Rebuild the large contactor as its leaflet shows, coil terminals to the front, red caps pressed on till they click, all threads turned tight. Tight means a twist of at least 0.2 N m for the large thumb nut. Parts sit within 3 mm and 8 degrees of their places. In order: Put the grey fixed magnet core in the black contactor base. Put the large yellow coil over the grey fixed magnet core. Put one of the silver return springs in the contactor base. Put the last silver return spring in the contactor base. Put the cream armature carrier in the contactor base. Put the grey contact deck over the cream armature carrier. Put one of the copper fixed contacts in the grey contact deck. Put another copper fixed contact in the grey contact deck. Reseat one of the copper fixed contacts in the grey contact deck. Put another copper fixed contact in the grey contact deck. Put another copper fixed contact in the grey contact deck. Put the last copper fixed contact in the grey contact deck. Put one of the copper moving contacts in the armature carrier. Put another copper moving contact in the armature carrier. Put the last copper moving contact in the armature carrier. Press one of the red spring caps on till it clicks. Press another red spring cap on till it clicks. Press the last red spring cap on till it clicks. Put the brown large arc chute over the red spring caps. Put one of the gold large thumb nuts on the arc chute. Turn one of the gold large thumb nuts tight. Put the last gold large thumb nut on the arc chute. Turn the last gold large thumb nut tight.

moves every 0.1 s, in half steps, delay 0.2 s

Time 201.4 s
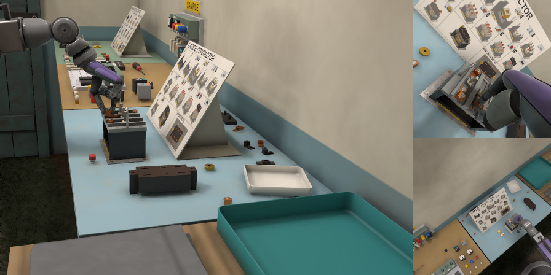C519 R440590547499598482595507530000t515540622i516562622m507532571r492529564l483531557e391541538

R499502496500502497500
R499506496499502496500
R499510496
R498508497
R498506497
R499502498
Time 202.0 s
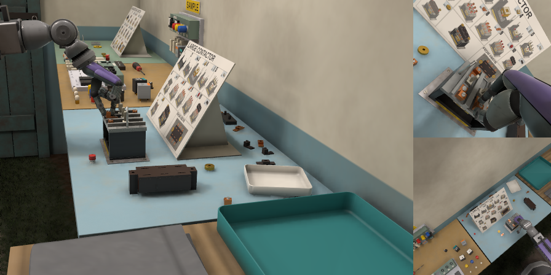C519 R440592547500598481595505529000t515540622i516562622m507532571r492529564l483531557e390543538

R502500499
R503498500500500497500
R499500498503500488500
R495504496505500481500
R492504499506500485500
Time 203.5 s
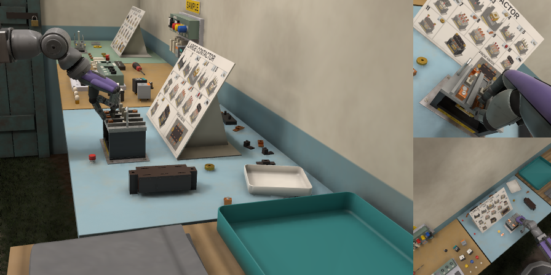C519 R440594546505600501596495529000t516540622i516562622m507533571r492529564l483531557e387547530

Rt501504499i501496499r500500499
Rt500499500i500501500r500499500
Rr499500500
Rt500499500r500501500
Rt500499500i499500500r500501500
Rt500497500i499503501r500500499
R502498499t500496500i499504501
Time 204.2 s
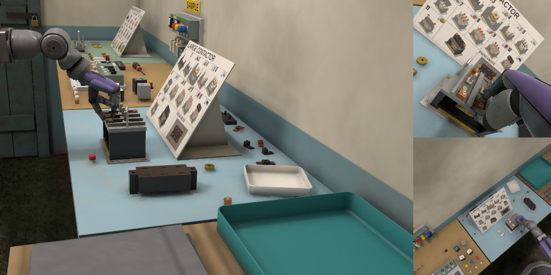C519 R440595546505600501596495529000t516539622i516564622m507533570r492529565l483531557e387547530

R504498499
Rm500500503r500500502l500500502
Rt500496500i500499500r499501507l499501505
Rt500496500m500502510r499501506l499500506
Ri500498500m500501507l500501509
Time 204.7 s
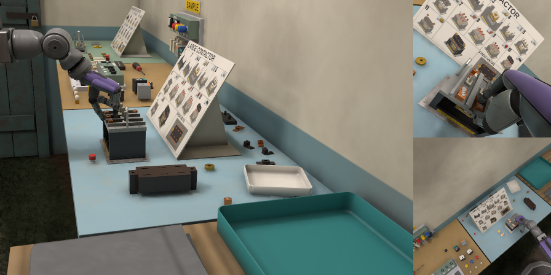C519 R441595546505600501596495529001t515534622i515568623m507532572r492529567l483531559e388547530

Ri500498500m500500507r500501507l500501508
R499486498t500498500i500499500m500501506r500501503l501500505
R499462498500498500500r500501503l500501504
R498446501501502502500m499503505r500501502
R496450508502512503500l500501502
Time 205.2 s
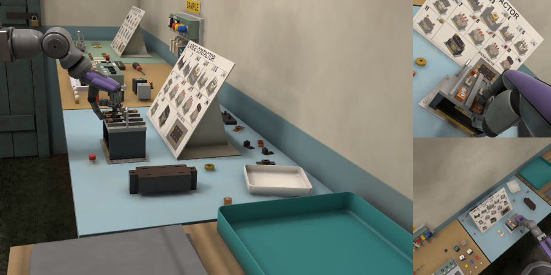C519 R441592547505600501595495529005t515530622i515565623m507534583r492531576l482532568e388545530

R493468521505528504500
R490488533508542504500
R486500544514556505500l500500501
R484502551516568505500
R481500558518576504500
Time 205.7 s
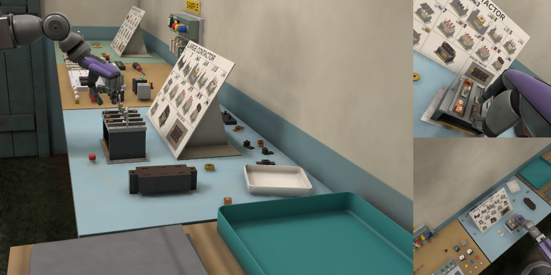C519 R439585553503600506600497503006t515529622i515565623m506536586r492532578l482532570e386540539

R481496560517578502500
R481504560517576499500
R481518558518574496500
R481542558516574495500
R480570559515574493500
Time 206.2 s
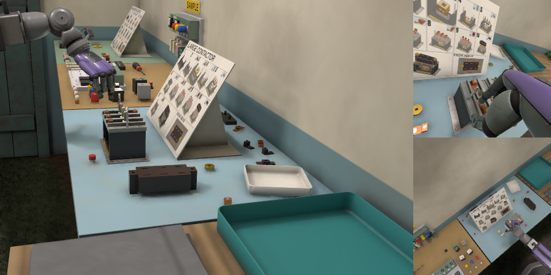C519 R435587568510598517581502442006t515529622i515565623m506536586r492532578l481532570e383541561

R478588560514574492500
R480590559514572489500
R484574551511562489500
R487556538508548491500
R488534524505532496500
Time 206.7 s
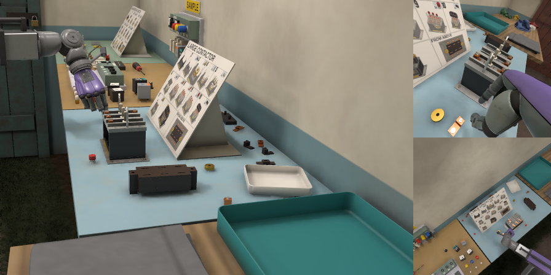C519 R431604581528594518539506408006t515529622i515565623m506536586r492532578l481532570e383554580

R495514509502516499500
hold
hold
hold
R511504501
R522512503502498499500
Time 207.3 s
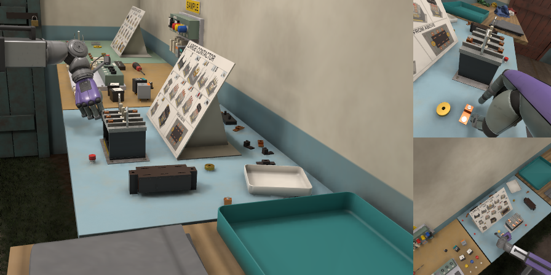C519 R430611586534593514520507402006t515529622i515565623m506536586r492532578l481532570e385561589

R524514502
R517512499500498500500
R508514501
R503518500t500502500i500498500
R499512498t500506500i501495499
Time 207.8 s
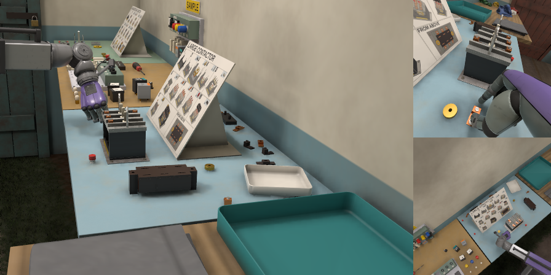C519 R435614586534593514521507403006t515529622i515565623m506536586r492532578l481532570e389564590

hold
Rt499505500
Rt499505500i499503501
Rt499505500
Rt499506499
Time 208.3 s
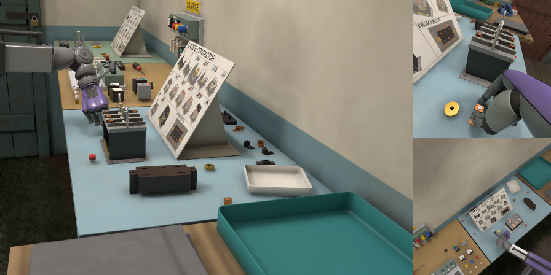C519 R435616587534593515522507403000t516534622i516561622m506536586r492532578l481532570e389566590

Rt499506500i500498500
Rt499505499i501496499
Rt499501499i500499500
Rt500506497i501493499m500499499r500499498l501500499
Rt501512494i502488497m501498496r500499496l502499496
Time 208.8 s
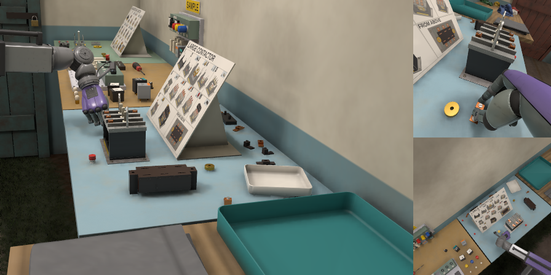C519 R435616586534593515522507403000t516539623i516564622m506536587r492532578l481532570e389566590

Rt501515493i502484496m501498496
Rt500510496i501491498m501498496r500499496l502499496
Rt500505498i501495499m500498496r500499496l502499496
Rm500498496r500499496l501499496
Rm500498496r500499496l501500497
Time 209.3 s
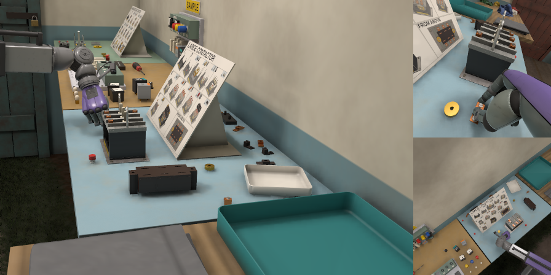C519 R435616586534593514522507403000t516540621i516562622m507535584r492531574l483531566e389566590

Rt500506498m500499496r500499496
R499488498m500499496r500499496l500501499
R498472497m500499496l500501499
R485464491m500499496r500500497
R466470483
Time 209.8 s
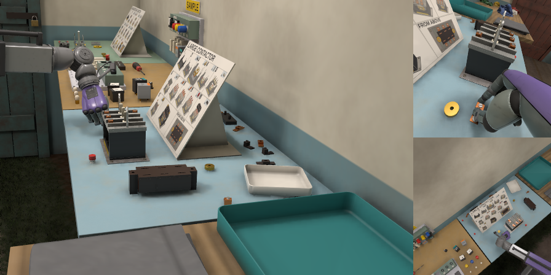C519 R435615586534593514522507403000t516539622i516563622m506534580r492529570l483531561e389565590

R462482481m500500497r500500498
hold
R494498495
hold
hold
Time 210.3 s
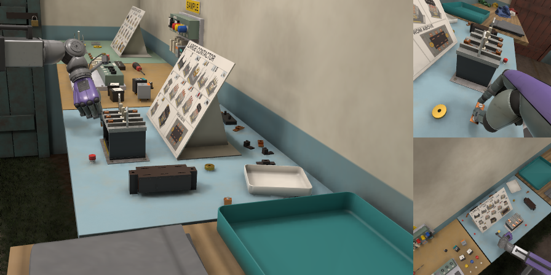C519 R429610584534593515522507403000t516540622i516563622m506533575r492529568l483531560e383561587

hold
B502507500
B506519500
B510533500
B513544500
B515552500
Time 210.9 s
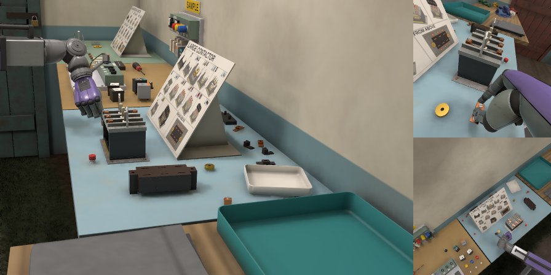C519 R431610588534593515522508403000t516540621i516563622m506533575r492529568l483531560e386561594

B517556500
B517557500
B516555500
B515550500
B512540500
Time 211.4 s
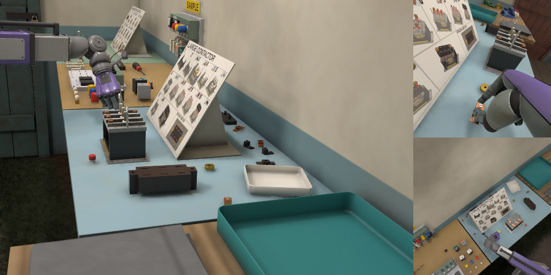C519 R441610614534593514522507403000t516540621i516563622m506533575r492529568l483531560e395561617

Rt502506498m500500499r499501498 B508528500
B504514500
hold
hold
hold
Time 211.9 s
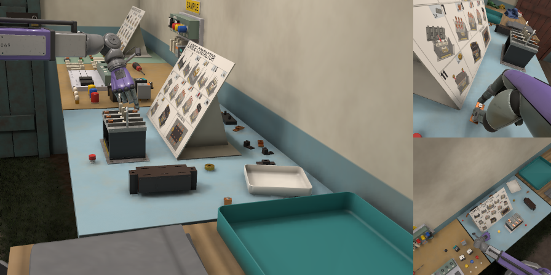C519 R448610632534593514521507403000t517540622i516563622m506533574r492530567l483531560e402561635

hold
hold
hold
R513490477498488501500
R528482455497474502500
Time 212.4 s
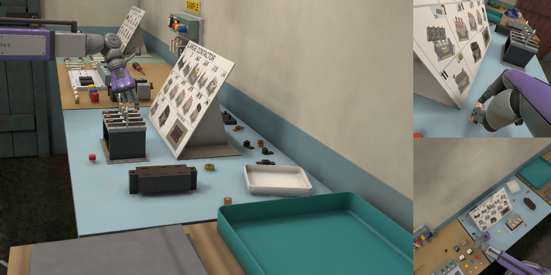C519 R448610632534593514521507403000t517540622i516563622m506533574r492530567l483531560e402561635

R546472426497458502500
R554464407494446502500t500507498i500493499r500500498l501500500
R556458390493438501500t501509497i501491498m500499498r500500496l501500499
R552456381490434500500t501510496i501489497m500499497
R547454375492432499500t501511495i502488497l501500499
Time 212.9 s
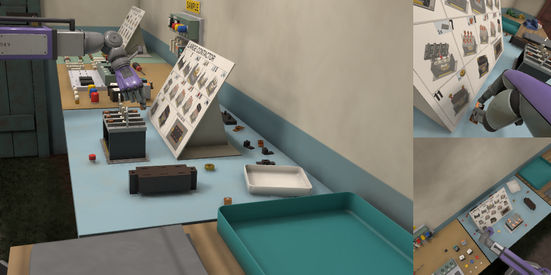C519 R456606620527594520545506411000t517540622i516563622m506533574r492530567l483531560e405557620

R537454372490430497500t501513495i502487497m500500498
R528452369491430495500i502486497r500500498l500500499
R519454368491430495500t501513495m500500499
R511452367491430495500
R502454369491432495500t502514494l501500500
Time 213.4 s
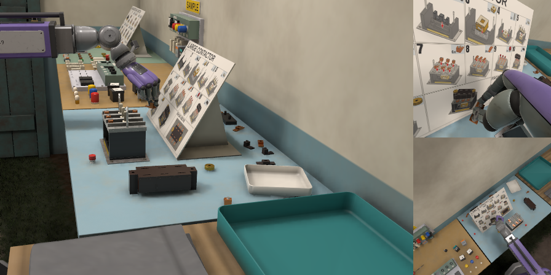C519 R467594587512596524590500456000t516540622i516561622m507533571r492529564l483531557e410547576

R490454371491432492500
R483458374493434491500
R478460388494442492500
R477466406495452494500
R482494435498464497500
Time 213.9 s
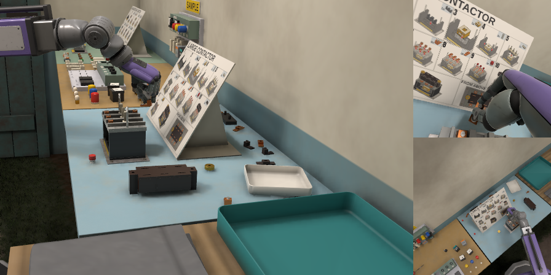C519 R466584556504598522599493512000t517539622i516561622m507533570r492529564l483531556e412540539

R486524460499478498500
R494548482
R498552497
R498534501t501513494i502489497m500500499
Rt501514494i502488497
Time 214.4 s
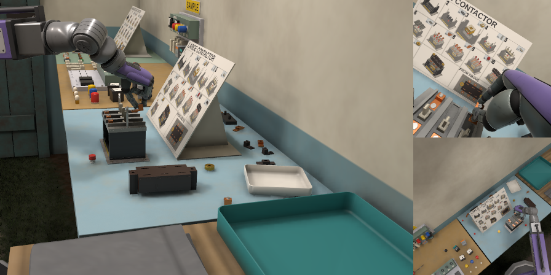C519 R462587544502598521594491533000t517539622i516561622m507533570r492529564l483531556e413545528

R497500500t500512495i501490497
Rt500506498i501493499
Rt500505498i501495499m500500501l501500502
Rm500500503r499500500l501500503
R500498500t500505498r499500501
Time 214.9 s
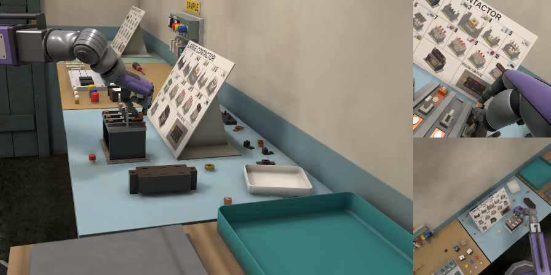C519 R462590544501598520594492533000t516540622i516563622m507533570r492529564l483531556e413546528

hold
hold
R498498501
hold
hold
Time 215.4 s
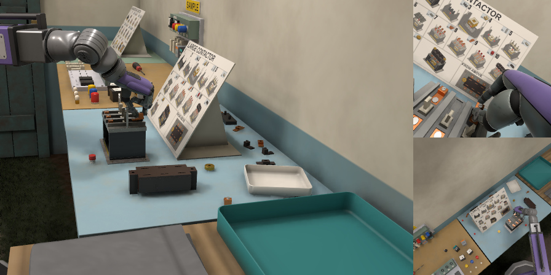C519 R463590544501598520594492533000t516539622i516562622m507533573r492529566l483531558e413546528

hold
R499502498498498497500
R498506497496496495500
R496510498
R497510500500500497500
hold
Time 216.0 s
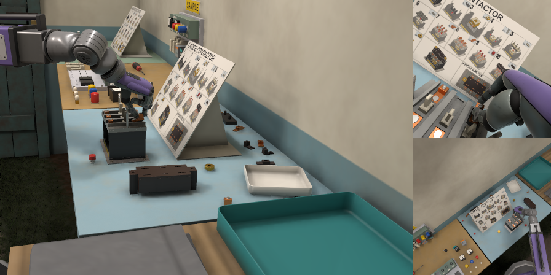C519 R462591544503598519593491535000t516539622i516562622m507533573r492529566l483531558e413547529

R499502498
R496500498
R493500498498500501500
R497500500496500511500
R503502500492502519500
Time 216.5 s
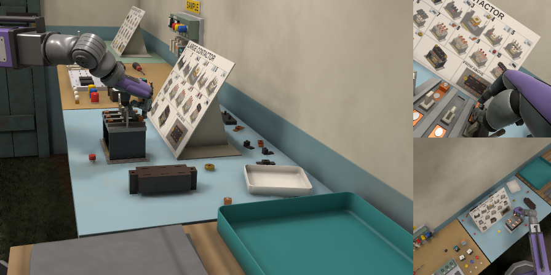C519 R462593544503598519593490535000t516539622i516562622m507533573r492529566l483531558e412548529

R505502504495502516500
R501500504499500508500
R500500500511500504500
R501502494521500507500
R503504490525500509500
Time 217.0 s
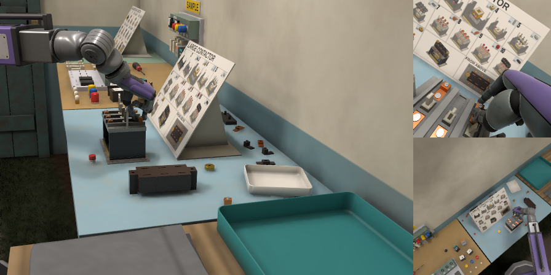C519 R462594544493598518594500534000t516539622i516562622m507533573r492529566l483531558e417546529

R501504492521500507500
R499502493512500503500
hold
hold
Rt500505498i500496499m500500501
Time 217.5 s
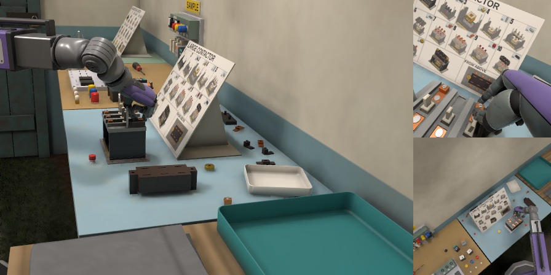C519 R463594543489594531594500534000t516539622i516563622m507533573r492529566l483531558e420549523

Rt500502500i500499500r500500499l500500501
Rt500499500i500501500m500500499r499500500l499500500
Rm500500499r500500501l501500500
Rt500498500i500501500r501500500l501500500
Ri500501500r501500500l501500500
Rt500496500i500503500r500500499
Rt500494500i500503500
Rt499494500
Rt499494501i499500500
Rt499494501i500499500
R500498500i500498500
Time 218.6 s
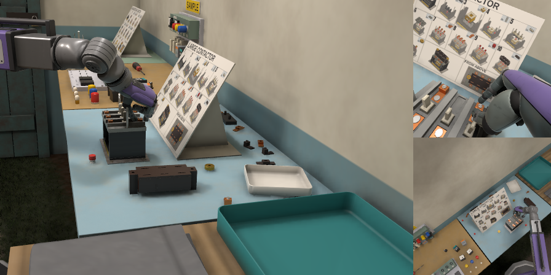C519 R463594543489594531594500534000t517536621i516566623m507533572r492529566l483531558e420549523

R504500502t499494502
hold
hold
R499500498
hold
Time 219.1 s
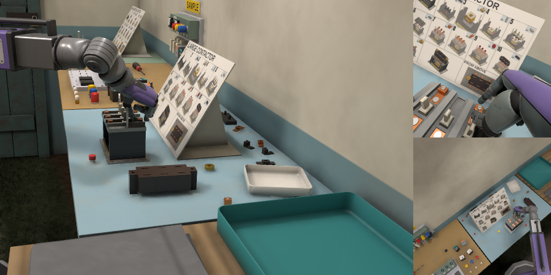C519 R463594544489594531594500534000t517534622i516565623m507533572r492529566l483531558e420549523

Rt499496501
R497486500t498493501i500501500m500501503r499500503l500500503
R497462502502498499500t497491501m500502506r499501507l500500505
R499442498502500499500t497492501m500502507l500499507
R505434491501506502500t499497500m500502506r500501507l500501507
R518452474501520502500t500503500m500500507
R530486454502536503500t501504499m500502507r500501503l500502505
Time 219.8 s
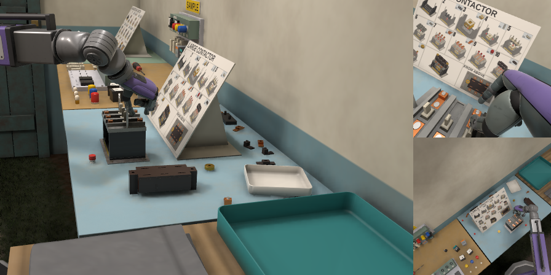C519 R463587543489594531594499534010t514525623i516565623m507534579r491530573l482530564e420542523

R546516432504552502500r500501502l500501502
R558530414505566504500l500501502
R566534403507576502500t500501500l500501502
R569536400506580501500
R571536399504580499500
